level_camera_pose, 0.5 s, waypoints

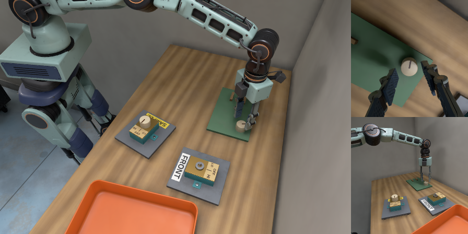R 235 623 552, 3 100 0, 42 -1 -91, 50. Base. Camera 689, 0 75 67, 100 -1 0
R559656388503600500542499409050 B500500500

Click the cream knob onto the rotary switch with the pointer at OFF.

R559661388503600501542500409050
